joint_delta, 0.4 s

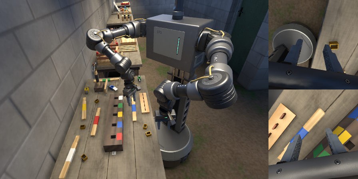R joints 94 11 -127 122 -48 -20 -92, 380 -80 140, 4 17 -98, 97 24 8, 54. L joints 88 27 -121 121 -63 -17 48, 390 200 122, 0 0 -100, 74 -68 0, 46. Torso joints 779. Base. Camera 878 505 818, -54 -60 -59, -72 69 -5

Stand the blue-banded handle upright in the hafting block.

R424558512535480393644500 L446348500383516499435500 B500500500
